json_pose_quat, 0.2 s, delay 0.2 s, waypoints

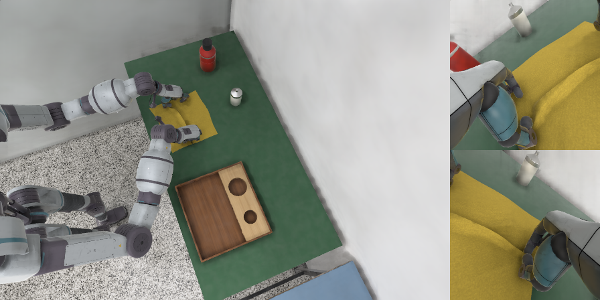R 676 131 -2, -1 0 -100, 100 1 -1, 0, tips 25 51 131, 28 69 133, 8 56 79. L 672 353 0, -1 0 -100, -100 -2 1, 26, tips 24 -26 133, 25 -91 135, 9 -54 93. Base. Camera 577 -435 1387, 16 31 -94, 92 -38 4
{"right": {"position": [0.676, 0.131, -0.002], "rotation": [0.002, -0.703, -0.711, 0.003], "gripper": 0.000, "thumb": [0.025, 0.051, 0.131], "index": [0.028, 0.069, 0.133], "middle": [0.008, 0.056, 0.079]}, "left": {"position": [0.672, 0.353, 0.000], "rotation": [0.003, 0.713, -0.701, -0.004], "gripper": 0.026, "thumb": [0.024, -0.026, 0.133], "index": [0.025, -0.091, 0.135], "middle": [0.009, -0.054, 0.093]}, "base": [0.000, 0.000, 0.000]}

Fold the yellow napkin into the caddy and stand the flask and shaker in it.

{"right": {"position": [0.675, 0.131, -0.007], "rotation": [0.002, -0.703, -0.711, 0.006], "thumb": [0.026, 0.057, 0.128], "index": [0.029, 0.062, 0.130], "middle": [0.009, 0.056, 0.079]}, "left": {"position": [0.671, 0.353, -0.007], "gripper": 0.020, "thumb": [0.024, -0.031, 0.133], "index": [0.025, -0.087, 0.135]}}
